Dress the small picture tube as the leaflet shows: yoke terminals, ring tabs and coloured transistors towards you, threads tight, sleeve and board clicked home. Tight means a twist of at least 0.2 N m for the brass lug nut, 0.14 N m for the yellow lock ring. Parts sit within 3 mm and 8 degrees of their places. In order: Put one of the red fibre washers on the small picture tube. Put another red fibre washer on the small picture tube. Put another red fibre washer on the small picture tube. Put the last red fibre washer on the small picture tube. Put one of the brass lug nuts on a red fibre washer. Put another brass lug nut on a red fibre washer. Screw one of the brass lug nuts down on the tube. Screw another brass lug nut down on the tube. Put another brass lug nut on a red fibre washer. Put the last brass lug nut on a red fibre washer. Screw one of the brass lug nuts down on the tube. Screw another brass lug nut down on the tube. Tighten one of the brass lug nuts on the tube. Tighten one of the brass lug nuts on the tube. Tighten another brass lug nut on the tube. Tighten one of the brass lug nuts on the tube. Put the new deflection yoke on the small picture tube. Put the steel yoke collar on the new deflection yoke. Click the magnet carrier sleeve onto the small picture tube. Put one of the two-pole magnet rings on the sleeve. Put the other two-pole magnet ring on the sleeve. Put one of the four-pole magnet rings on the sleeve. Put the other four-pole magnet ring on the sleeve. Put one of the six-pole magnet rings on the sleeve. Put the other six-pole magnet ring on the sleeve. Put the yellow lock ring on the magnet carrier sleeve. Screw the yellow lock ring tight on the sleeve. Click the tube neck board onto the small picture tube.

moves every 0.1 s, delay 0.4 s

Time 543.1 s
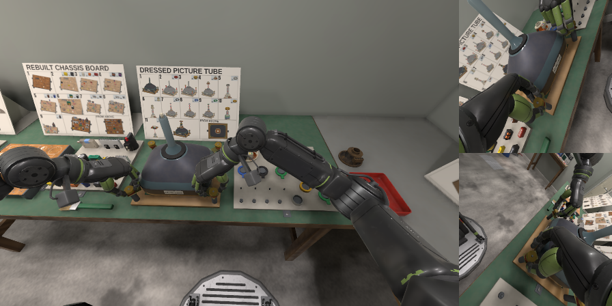C547 R488617316500600500401500486033t515523624i524570625m506570626r490540566l479539560e576596299 L425617318500600500433500426016t518472624i524440626m505442625r490459557l478459552e367557239 E502547

L501498499500507500500
L501498499500505500500
L501498499501505501500t495471488m501511494
L501498499501505501500
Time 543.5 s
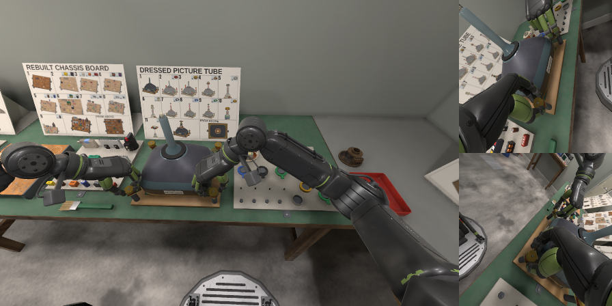C547 R488617316500600500401500486033t515523624i524570625m506570626r490540566l479539560e576596299 L425617318500600500418500443015t519472624i525441626m505442625r490457556l478459551e367557243 E502547

L501498499500505500500
L502498499500506500500t493472488
L502498499500506500500
L502498499500505500500
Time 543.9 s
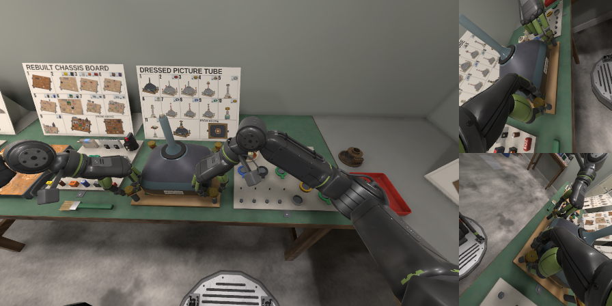C547 R488617316500600500401500486033t515523624i524570625m506570626r490540566l479539560e576596299 L425617318500600500414500448015t519471624i525440626m505442625r490457556l478459551e367557243 E502547

L501498499500505500500
L501498499500505500500
L502498499500506500500t492471489m500511495
L501499499500499500500
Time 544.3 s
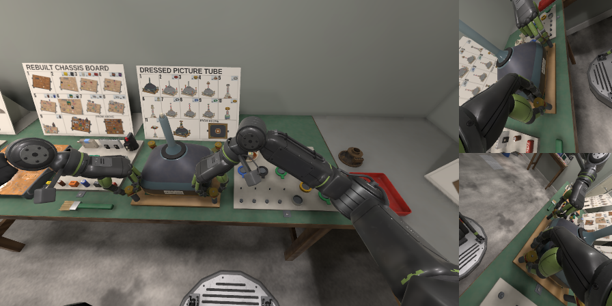C547 R488617316500600500401500486033t515523624i524570625m506570626r490540566l479539560e576596299 L425617318500600500411500455015t519472624i525440626m505442625r490457556l478459551e368557245 E502547

hold
hold
hold
Lt492471488i496516493
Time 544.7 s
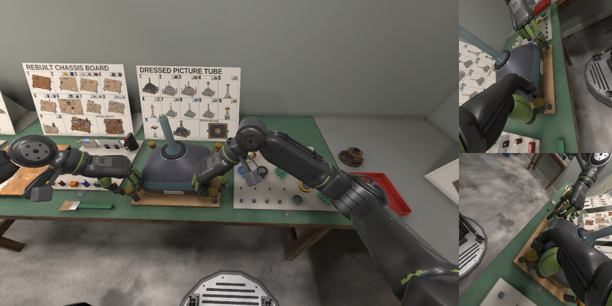C547 R488617316500600500401500486033t515523624i524570625m506570626r490540566l479539560e576596299 L425617318501600500408501461015t519472624i525440626m505442625r490457556l478459551e368557246 E502547

Rt500505500i500496500m500494500 Lt496480494i497512496m500508497
R501500498 Lt498494499i499503499m500502499
Rt500505500i500496500m500494500 Lt500501500i501499500m500499500
R501500498t500500499i500496500m500494500 Lt500503500i501497500m500496500
Rt500499500i500496500m500494500 Lt499505500i500494500m500493500
Ri500496500m500494500 Lt497506500i500490500m501490500r500501502l501502503
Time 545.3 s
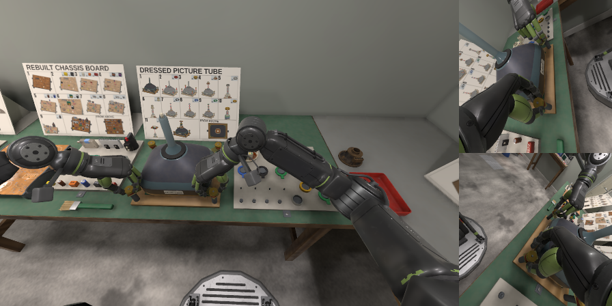C547 R488617316500600500401500486031t515524624i524569625m506569626r490540566l479539560e576596299 L425617318501600500409501458016t518472624i524440626m505442625r490457556l478459551e368557245 E502547

Ri500495500m500499499 Lt497503500i499493500r500502506l500502505
Lt497498500i499497500m501496500r500501504l500501504
Ri500495500 Lm501496501r500501506l500500502
Rt501504500i500499500m500498500 Lr500501505l501500502
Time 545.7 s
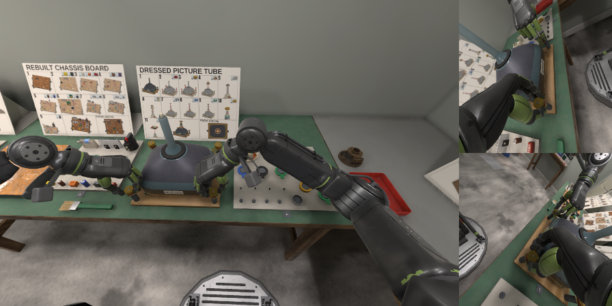C547 R488617316500600500401500486023t515525624i524564625m506561626r490540566l479539560e576596299 L425617318501600500409501458023t519475624i525437626m505438625r490457556l478459551e368557245 E502547

Rt501516496i499494497m500493497r500500498l500500498
Rt503527491i498489495m500487494r500500497l500500497 Lm500496501l500500502
Rt503531488i497485494m499485492l501500497 Lm500495501r500500501l500500502
R501499499t502522493i498490496m499489495r500500497l501501497
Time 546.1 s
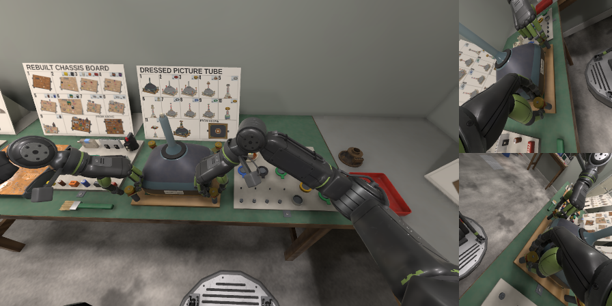C547 R488617316500600500401500486022t515524625i524560626m506561625r490540566l479539560e577596299 L425617318501600500409501458030t515477625i524430626m506433625r490459561l478460555e368557245 E502547

Rt501520494r500500497 Lm500494501
R501499499500501500500r500500497l500500498 Ll500500501
R501499499500506500500r500500497l500500498
R501499500500511500500 Lm500494502
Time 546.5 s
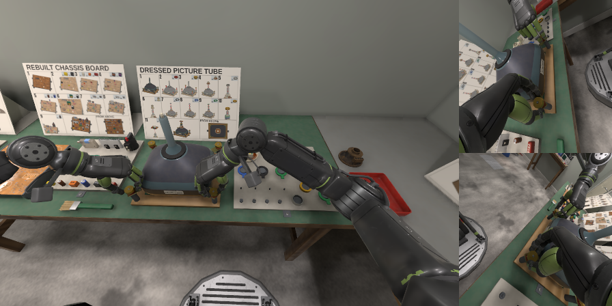C547 R488618316501600500401500486017t515528624i524559625m506559625r490540563l479539557e577597299 L425617318501600500409501458029t515476625i524431626m506433625r490460566l478461558e368557245 E502547

R501499500500514500500i498490497r500501497l500501498 Lm500493502
R501499500500515500500
R501499500500514501500
R501499500500514501500t506522493m500488495r499501498l500501498
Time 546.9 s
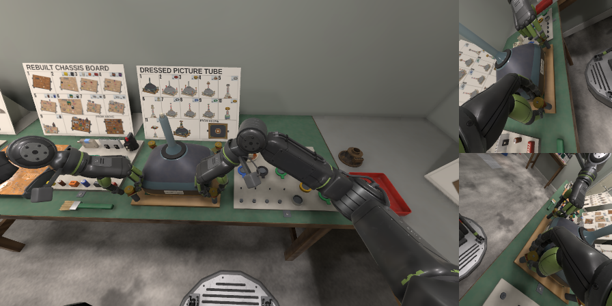C547 R488618316501600500401501490017t514528624i524559625m506560625r490540560l479540555e577597298 L425617318501600500409501458029t515476625i524431626m506433625r490460566l478461559e368557245 E502547

R501499500500514500500t507525492i497489496m500487494 Lm501493501
R501499500500514500500t508528490i497488495m500485493
R501499500501514500500t508529489i497487494m499484492r500502499 L502499500
R502499500500514500500t509529489
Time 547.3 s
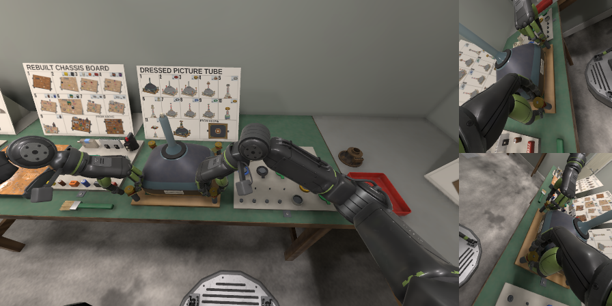C547 R488618316500600499401500511017t511528624i524558625m506560625r490541558l479541553e579598297 L425617318501600500409501458029t515476625i524431626m506432625r490460566l478461559e368557245 E502547

R502499500500514500500
R502499500500513500500
R502499500500510500500
R501499500500507500500
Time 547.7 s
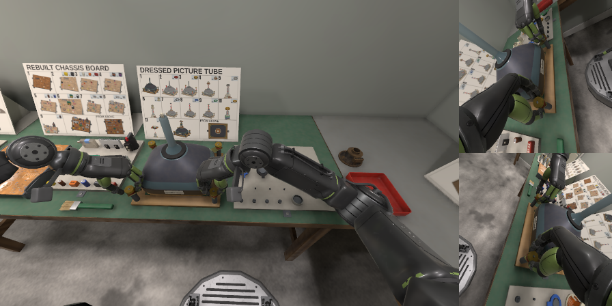C547 R488618316500600500405500531016t511528624i524558625m507560625r490542556l478542551e579600296 L425617318501600500409501458029t515476625i524431626m507432625r490460566l478461559e368557245 E502547

R501499500500505500500t511528489
R502499500500505500500
R502499500500505500500
R501499500500505500500 Lm500493502
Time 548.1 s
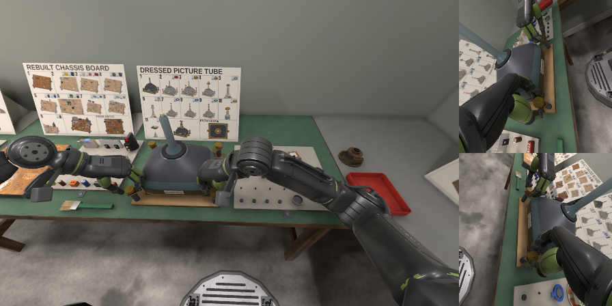C547 R488618316500600500412500547016t511529624i524559625m506560625r490543556l478542551e578601295 L425617318501600500409501458030t515476625i524431626m507431625r490460566l478461559e368557245 E502547

R502499500500505500500t512528489m499483491
R502499500500506499500
R501499500500506499500
R501499500500505500500t513528489i497486495m499482491
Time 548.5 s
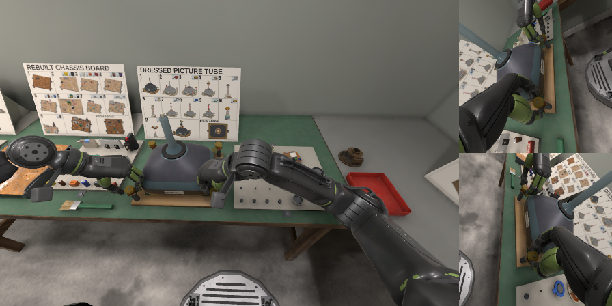C547 R488618316500600500415500553016t511529624i524559625m506561625r490543556l478542551e578602295 L425617318501600500409501458030t515476625i524431626m507431625r490460566l478461559e368557245 E502547

R502499500500505500500 Lm500494501
R502499500500505500500
R501499499500499500500 L501499500
Rt514529489m496481490
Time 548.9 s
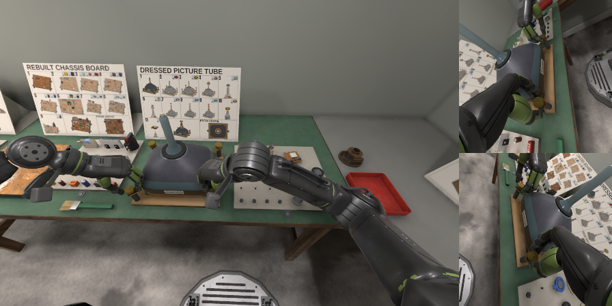C547 R488618316500600500420501560016t511529624i524559625m507561625r490543556l478542551e576602295 L425617318501600500409501458030t515476625i524431626m506431626r490460566l478461559e368557245 E502547

hold
R501499499500500500500
hold
Rt509518495i498492497m497488495 L502496500t500501500i500499500m499493501
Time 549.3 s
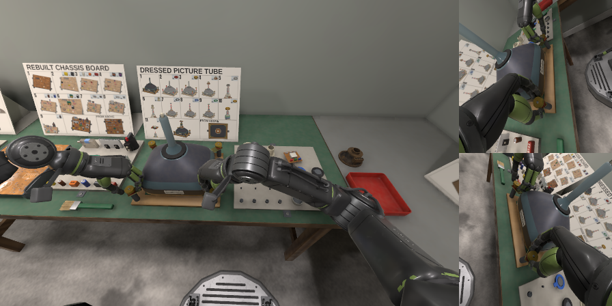C547 R488618316500600500421500562016t512528624i525558625m509561625r490543556l478542551e576603295 L425617318501600500409501458030t515476625i524431626m506431626r490460566l478461559e368557245 E502547

Rt501503499i500499499m499498499 L502489500m499492500
Rt500498500i500502500m501502500 L502481502t500502500i500498500m500492500
Rt500496500i500504500m501504500 L501474508
Rt501494500i500509500m501508499r500499501l500499501 L501474513500497500500m501503500
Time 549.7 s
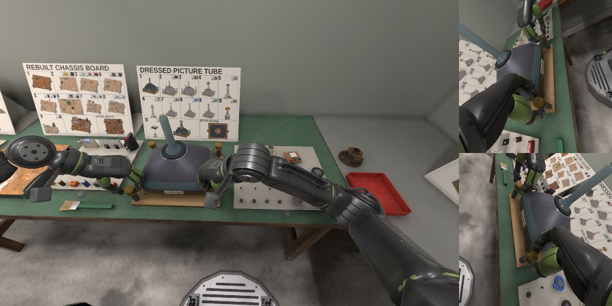C547 R488617316500600500420500561017t513528624i525559625m509561625r490543556l478542551e576602295 L425617318501600500409501458030t515476625i524431626m506430626r490460566l478461559e368557245 E502547

Rt502495500i500509500m499507499r500499502 L501483515500490500500m500506500
R500497499t502498500i499508500m499507500r500498506l500498505 L501492517500484500500
R500490500t501501500i499503500m499507501r500499504l501499504 L501497523500482500500
R500481503m498506501r500499506 L501498529500482500500
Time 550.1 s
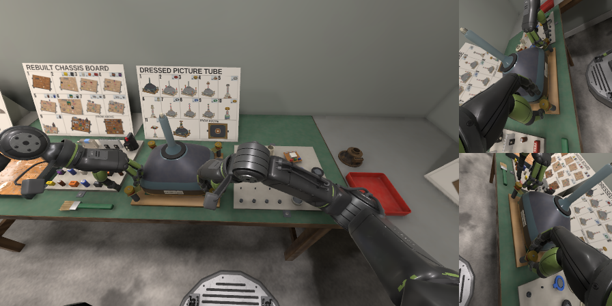C547 R488617316500600500421500561023t513525624i525562625m509564625r490543556l478542551e576602295 L425609320501600500409501458037t515477625i524429626m506422626r490460566l478461559e368556247 E502547

R501474508m498503501r500499505l501499503 L502499531500482500500
R502474516500498500500t500499500i499501500m499500500 L502499530500482501500
R502483526500491500500m500499500l500499502 L502498530501482501500
R502491536500486500500r500500501l500500502 L502497530501482500500
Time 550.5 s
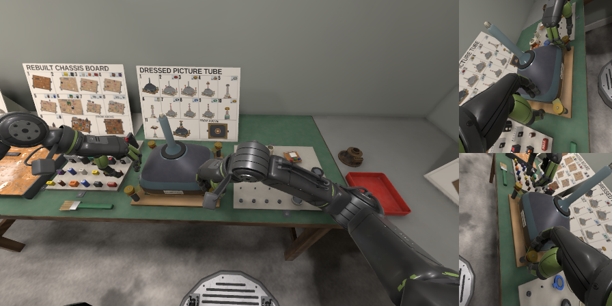C547 R488616316500600500421500561034t514522624i525571625m508570625r490541560l478540555e575602296 L425606328501600500419501441034t515477624i524429626m506428626r490460566l478461559e368556250 E502547

R502495544500484501500m500499500 L502498530500482500500e508496522
R502497549500484501500 L502498530500482500500e509493522
R502498551501484500500 L502498530501482501500e510496524
R502498550501484500500 L501498528501482501500e511498523
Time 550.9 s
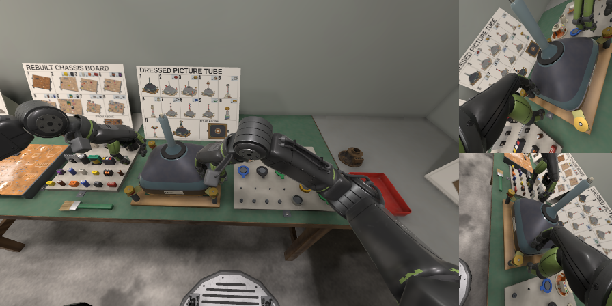C547 R488607323500600500417501556035t514522624i524571625m506573625r490540565l479539558e574595300 L425606341500600500438500421034t515478624i524429626m506428626r490460566l478461559e370556259 E502547

R502497549501484501500 L501498525501482500500
R502501545501486501500 L501500523500484500500
R502508535501489500500 L502506521500488500500
R502515524501493500500t501502500m500499500 L502513516500492501500t500499500i500501500m500501500
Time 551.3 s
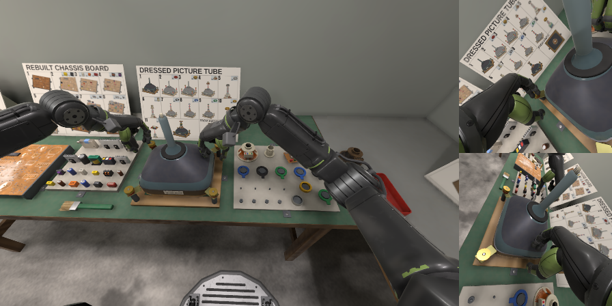C547 R489606347501600499405501532035t514522624i523572625m506572625r490540566l479539559e569586305 L426606356500600500465500406034t515478624i524429626m506428626r490460566l478461559e375554272 E502547

R502521511501497500500t501510499i500496500m500495499r500500499l500501499 L501520508501496501500
R501521502t501503500i500499500m500498500r499500500l500501500 L500521501
R501517499t501511498i500494499m500494499r500500498l500501499 L501516498
R501511499t500495501i500501500m500502501r500500501l500500501 L501510498500500500500
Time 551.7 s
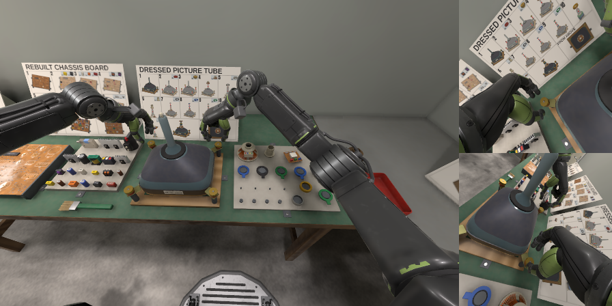C548 R489607363500600499401500515035t514522624i523572625m506572625r490540566l479539559e560579309 L426607366500600499484499401034t515478624i524429626m506428626r490460566l478461559e379553278 E502547

R501506499 L501505499
R501505499t499493502 L501502500
L501500500
Rt500499500
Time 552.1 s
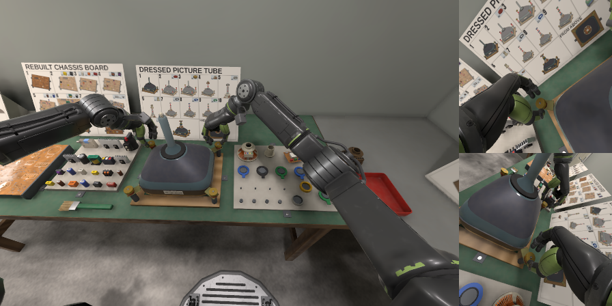C548 R489616366500600500401500512024t516529623i523568625m506567625r490540565l478540559e558582308 L426616368500600500488500401032t515477625i524429626m506429626r490460566l478461559e381557281 E502547

Rt500501499
hold
hold
hold
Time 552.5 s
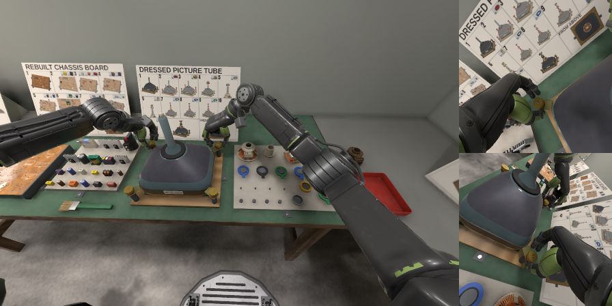C548 R489618366500600500401500512033t515522625i523570625m506570626r490540566l478539560e557582308 L426617368500600500488500401032t515477625i524429626m506429626r490460566l478461559e381557281 E502547

L501499500t500495500i500507500m500506500
L502500500
Lt500495500i500507500m500506500
Lt500500499i500507500m500506500
Li500507500m500506500
Lm500506499
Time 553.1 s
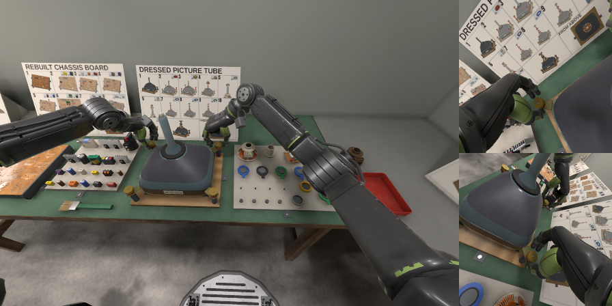C548 R489617366500600500401500512032t515523624i523570625m506570626r490540566l478539560e558582308 L426617368500600500488500401030t515476625i524431626m506430626r490460566l478461559e381557281 E502547

Lt501493499i499505498m500503498
Lt502481495i498509496m500507496r500500498l501500498
Lt503470490i497513494m500511494r500500497
Lt503469489i497515494m499513494l501500497
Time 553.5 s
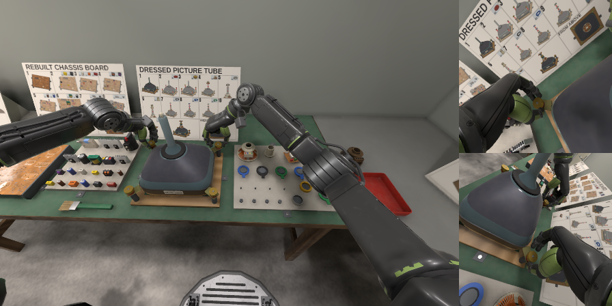C548 R489617366500600500401500512032t515523624i523570625m506570626r490540566l478539560e558582308 L426617368500600500488500401021t515475624i525439626m506438626r490460566l478461559e381557281 E502547

Li497516494m499514493r500500497
Lr500500497l500500498
Lt502474491i496513495m500512494l500500498
Lt501479494i497510497m500510496r500500497l500499498
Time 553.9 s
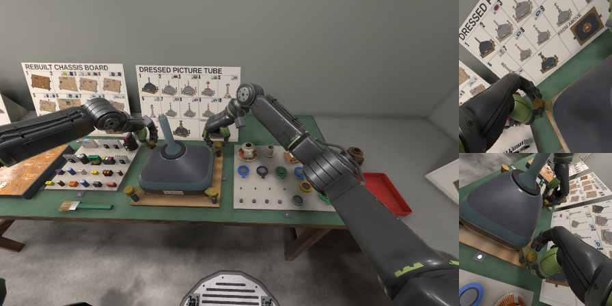C548 R489617366500600500401500512032t515523624i523570625m506570626r490540566l478539560e558582308 L426617368500600500488500401018t515473624i524441626m506439625r490460564l479461558e381557281 E502547

L500498499500501500500t502475491i496512495m499512494l500499498
L499498499500506500500t502472490i497514495m499513494r500499497l500499498
L500498500501511500500t502471489i496515494m499514493l500499498
L499498500501513500500i497515494r500499498l500499498
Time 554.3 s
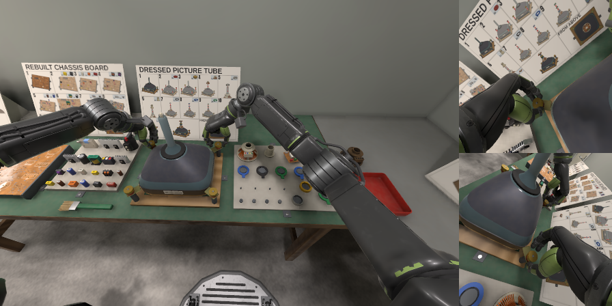C548 R489617366500600500401500512032t515523624i523570625m506570626r490540566l478539560e557582308 L427617368500600500488500401016t516472624i525442625m506439625r490460561l479460555e381557281 E502547

L500498500500514500500
L500498500500514501500
L500498500501514501500t498471489r499499499
L500498500501514500500
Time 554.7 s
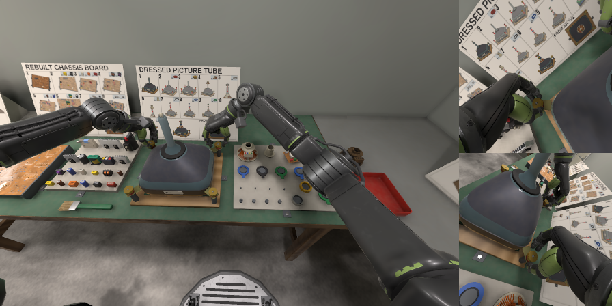C548 R489617366500600500401500512032t515523624i523570625m506570626r490540566l478539560e557582308 L427617368500600500479500402016t517472624i524441626m505440625r490459558l479459553e380557280 E502547

L500498500500514500500e502501503
L501498500500514500500t496471489m501511495r500499499
L502498499500515500500
L502498499501515500500
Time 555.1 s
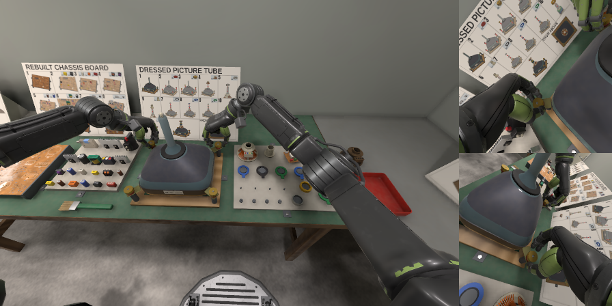C548 R489617366500600500401500512032t515523624i523570625m506570626r490540566l478539560e557582308 L426617368500600500460500408015t519471624i524441626m504441625r490458557l478458551e380558280 E502547

L502498499501514500500t495472489i496517493
L502498499500514500500
L502498499500514500500
L502498499500511500500
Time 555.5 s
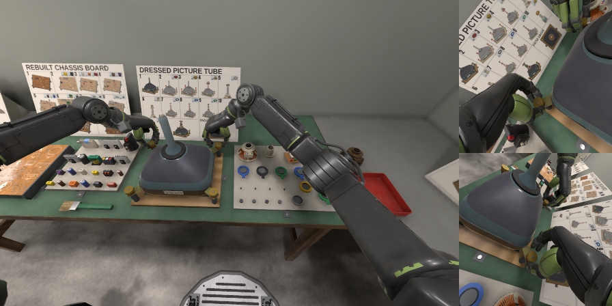C548 R489618366500600500401500512032t515523624i523570625m506570626r490540566l478539560e557583308 L426618368500600500442500419015t519471624i525440626m505441625r490457556l478458551e381559281 E502547

L501498499500507500500
L501498499500505500500t494472488m500510495
L502498499500505501500
L502498499500505501500
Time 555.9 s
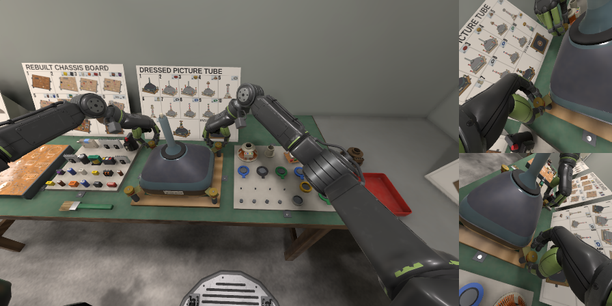C548 R489618366500600500401500512032t515523624i523570625m506570626r490540566l478539560e558583308 L426618368500600500426500432016t518471624i524440626m505442625r490457556l478458551e383561283 E502547

L502498499500505500500
L501498499500505500500t493471489e503498504
L501498499500506500500
L501498499500506500500
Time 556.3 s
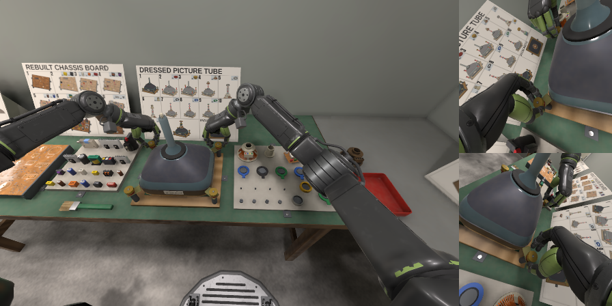C548 R490618366500600500401500512032t515523624i523570625m506570626r490540566l478539560e558583308 L426618368500600500421500439016t518471624i524440626m505442625r490457556l478458551e384562284 E502547

L501498499500505500500
L502498499501505501500m501509496
L502498499501505501500
L501498499500499500500
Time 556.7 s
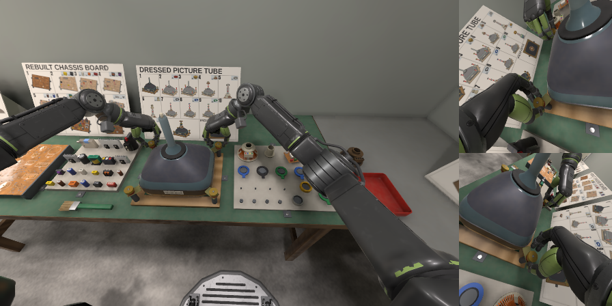C548 R490618366500600500401500512032t515523624i523570625m506570626r490540566l478539560e558583308 L427618368500600500417500445016t516472624i523440626m505442624r490457556l478458551e385561286 E502547

hold
hold
hold
hold
